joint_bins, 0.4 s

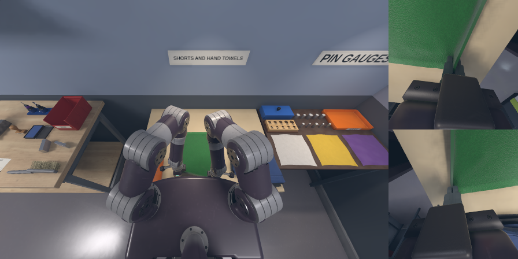R joints -23 43 58 105 0 -26 -67, 220 -122 823, 1 0 -100, 100 0 1, 2. L joints -25 50 43 108 0 -21 -65, 257 97 824, 1 0 -100, -100 0 -1, 7. Torso joints 831. Base. Head 0 56. Camera 13 0 1694, 56 0 -83, 0 -100 0

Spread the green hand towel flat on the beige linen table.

137 127 130 130 111 124 132 70 133 126 133 132 112 118 138 72 128 128 128 128 128 128
